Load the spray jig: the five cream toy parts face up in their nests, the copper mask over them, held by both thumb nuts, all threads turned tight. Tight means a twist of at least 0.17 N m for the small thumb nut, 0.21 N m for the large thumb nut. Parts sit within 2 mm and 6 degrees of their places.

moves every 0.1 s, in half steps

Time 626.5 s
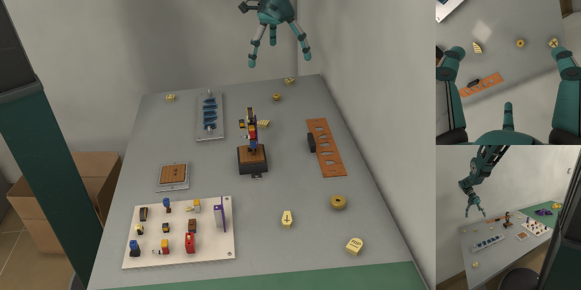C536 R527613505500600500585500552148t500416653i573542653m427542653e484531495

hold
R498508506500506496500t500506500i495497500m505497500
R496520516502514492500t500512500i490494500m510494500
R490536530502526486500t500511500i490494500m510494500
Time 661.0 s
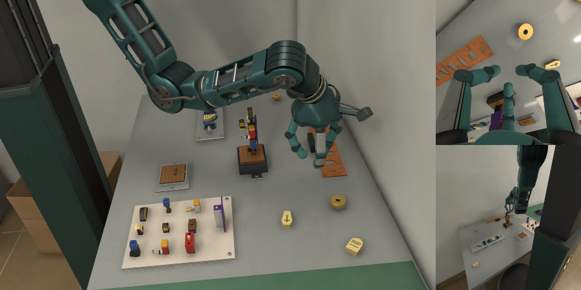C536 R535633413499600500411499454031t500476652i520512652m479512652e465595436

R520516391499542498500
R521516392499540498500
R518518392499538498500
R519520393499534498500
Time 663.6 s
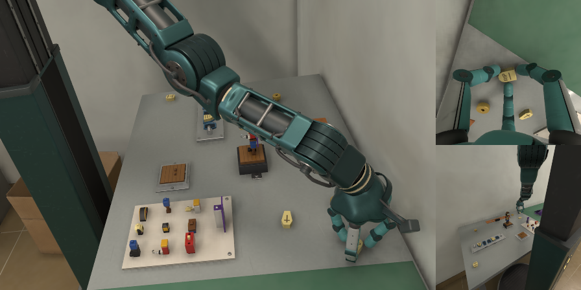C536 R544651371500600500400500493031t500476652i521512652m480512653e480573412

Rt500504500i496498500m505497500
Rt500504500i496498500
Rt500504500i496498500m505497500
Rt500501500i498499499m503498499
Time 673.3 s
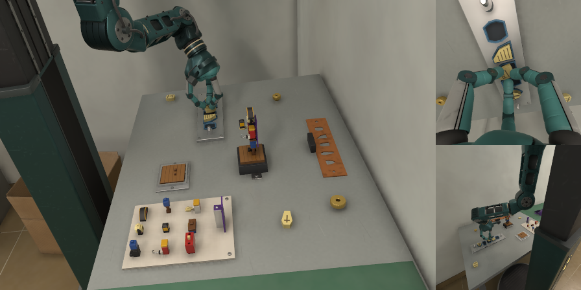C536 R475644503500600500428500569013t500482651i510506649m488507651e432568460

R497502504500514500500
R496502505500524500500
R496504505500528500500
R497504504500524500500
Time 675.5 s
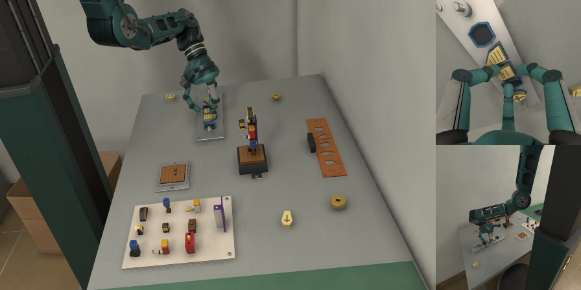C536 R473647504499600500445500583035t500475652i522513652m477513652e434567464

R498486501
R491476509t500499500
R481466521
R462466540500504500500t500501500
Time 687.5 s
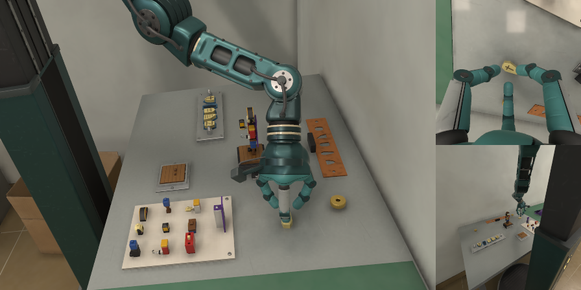C536 R515643390500600500517500599031t500476652i521512652m480512653e467557437

R502516499
R502528499
R500532500
R500526500
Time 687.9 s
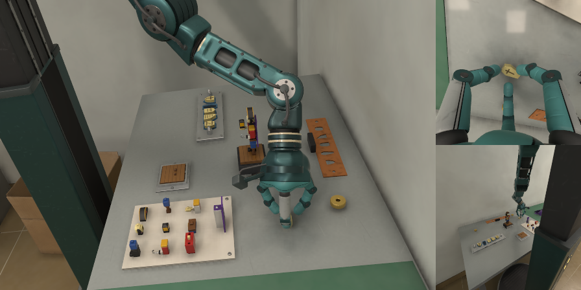C536 R516648390500600500517500599032t500475652i521512652m479512653e470555435

R500520500
R500514500
hold
R500502500
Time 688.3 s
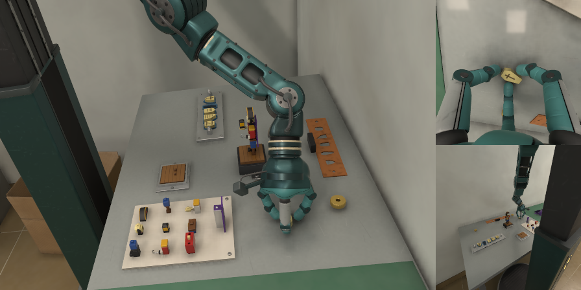C536 R516651390500600500517500599032t500475652i521512652m479512653e474551432

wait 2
Rt500503500i498499500m503498500
Rt500505500i496497500m505497500
Rt500505500
Rt500505500i495497500m505497500
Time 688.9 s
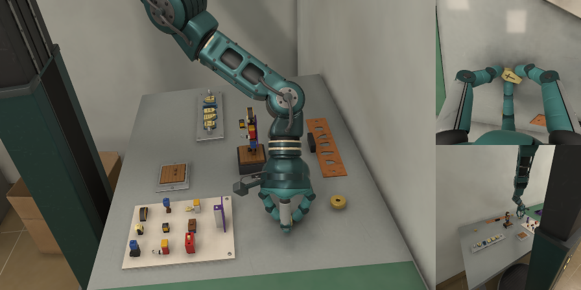C536 R516651390500600500517500599024t500480652i518510653m483510653e474551432

Rt500505500i495497500m505497500
Rt500503500i498499500m502499500
Rt500504498i495497497m506497497
Rt500507496i489494494m511494494
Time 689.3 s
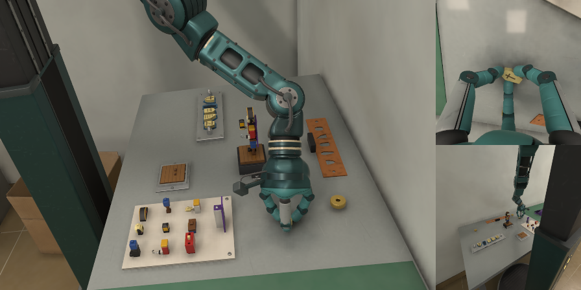C536 R516651390500600500517500599020t500482653i516509653m485509653e474551432

R500500500t500511494i486492491m515492491
R501494502t500510495i486492492
R504486507
R511478521
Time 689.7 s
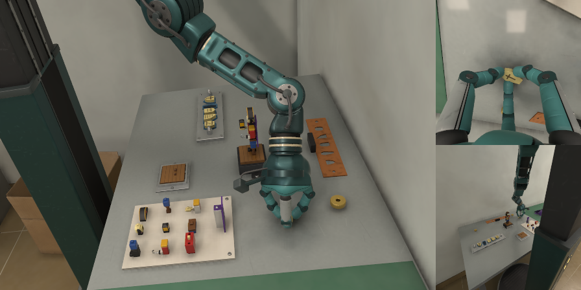C536 R516650391500600500517500599018t500483652i516509652m485508652e472553434

R520472539500496500500
R534470566500486500500
R543472588500478500500
R545476601500468500500
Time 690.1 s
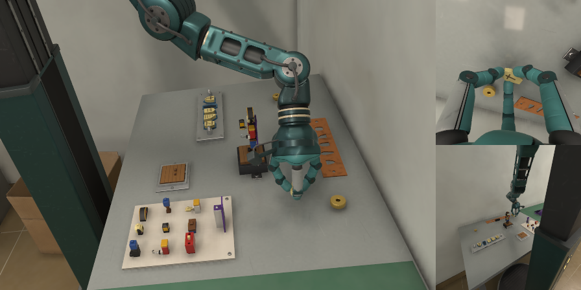C536 R524643406500600500506500600018t500483652i516509652m485508652e468557442

R541482602500460500500
R536486605500456500500
R531488608502456499500
R523490610502456499500
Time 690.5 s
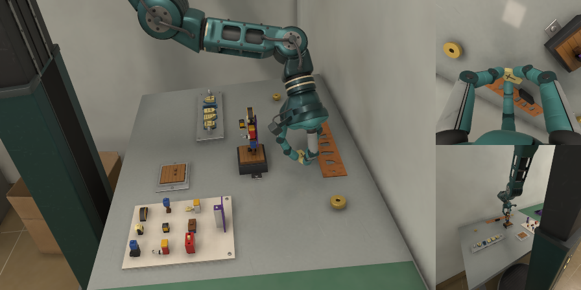C536 R530641426500600499478501597018t500483652i516509652m485508652e465560452

R514492610500458500500
R503496611500458500500
R492498612503456501500
R482500610503456501500
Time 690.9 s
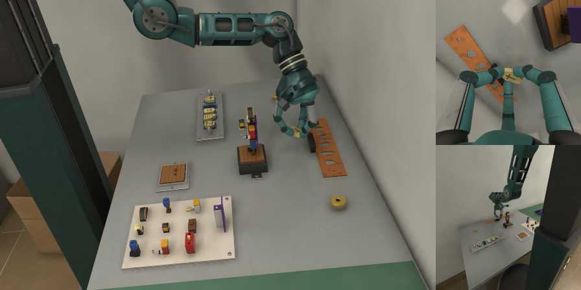C536 R531639453500600499444501583018t500483652i516509652m485508652e459563460

R473500609502456499500
R462500605502456499500
R456500602502458499500
R447500597501458502500
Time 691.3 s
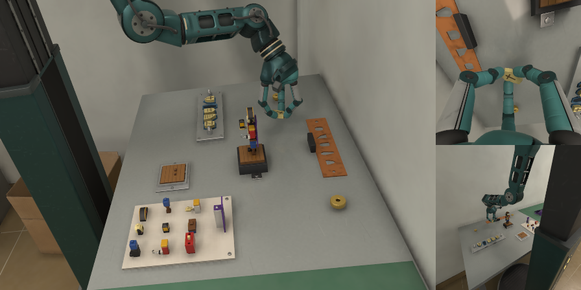C536 R523639475501600499421501561018t500483652i516509652m485508652e450565464

R438502593501456502500
R429502586503456501500
R422502581503458501500
R416504573503458501500
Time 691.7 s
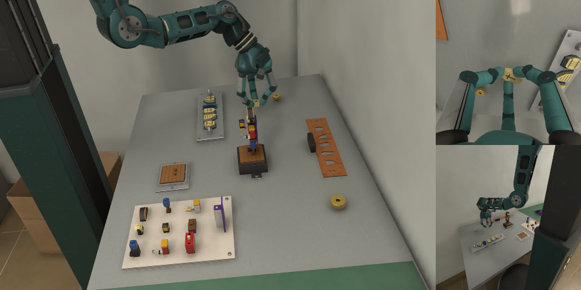C536 R507640494500600499406501533018t500483652i516509652m485508652e439567463

R410504566501456502500
R406506562501458502500
R406508557503462501500
R413512549503474501500
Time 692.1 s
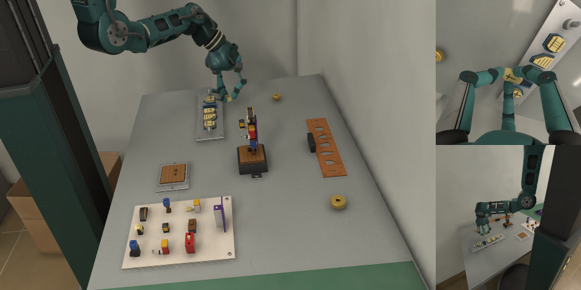C536 R490641505501600499400501507018t500483652i516509652m485508652e431568457

R424514541501484502500
R447518527501492502500
R466520517
R484512508
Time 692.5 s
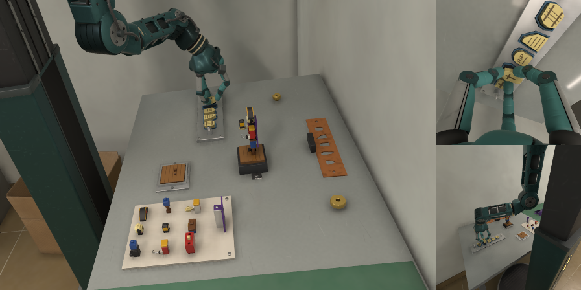C536 R477645512500600500400500499018t500483652i516509652m485508652e430568456

hold
hold
hold
R503512501503500501500i487493494m514493493
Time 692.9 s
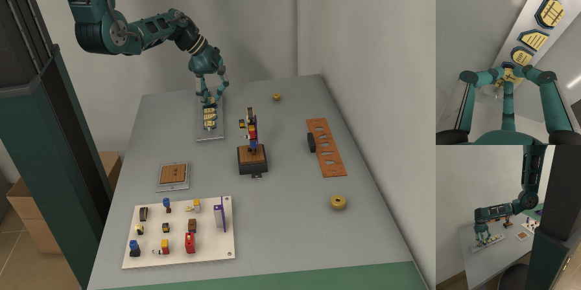C536 R477645512500600500400500499018t500483652i516509652m485508652e430568456

R504520503505500502500
R503518501
R501512502
R501510502
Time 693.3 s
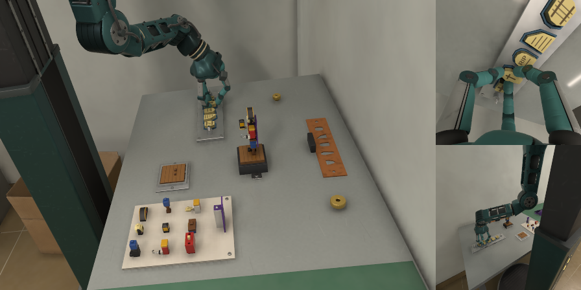C536 R477648512499600502400499499018t500483652i516509652m485508652e430568456

R500508500
Ri487493493m514493492
hold
hold
